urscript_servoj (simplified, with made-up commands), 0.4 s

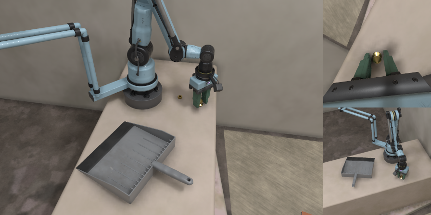R joints -43 7 156 0 90 43, 172 159 17, 0 0 -100, 0 -100 0, 33. Camera 686 -396 670, -60 43 -68, 58 82 0
servoj([-0.7496, 0.1200, 2.7148, -0.0028, 1.5690, 0.7512])
rq_move(166)

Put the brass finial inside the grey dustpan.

servoj([-0.7498, 0.1192, 2.7137, -0.0028, 1.5690, 0.7514])
rq_move(255)
